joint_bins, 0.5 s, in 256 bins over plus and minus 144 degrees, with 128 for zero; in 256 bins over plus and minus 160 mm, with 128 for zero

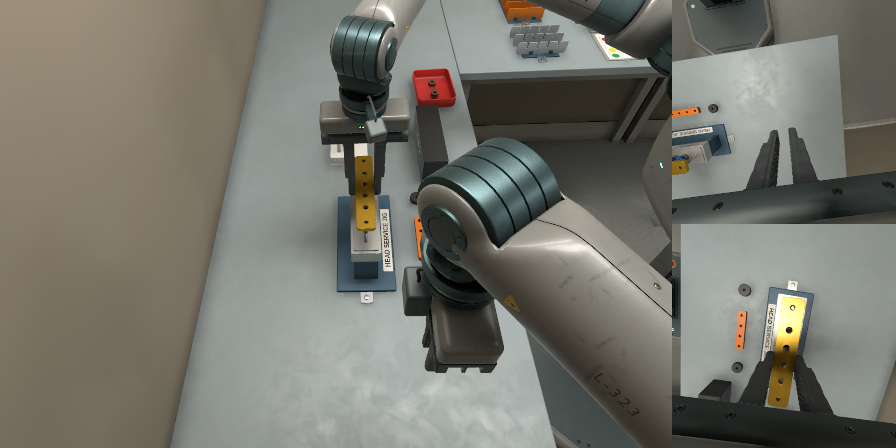R joints 110 18 -101 86 -71 86 -24, 634 -45 153, 0 0 -100, 100 0 0, 32. L joints 122 48 -102 102 113 -97 53, 564 286 240, 0 -1 -100, 0 100 -1, 16. Torso joints 552. Base. Camera 647 477 729, 5 -61 -79, -100 -1 -5

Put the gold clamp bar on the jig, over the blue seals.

128 128 128 128 128 128 129 43 128 128 128 128 128 128 128 31 128 128 128 128
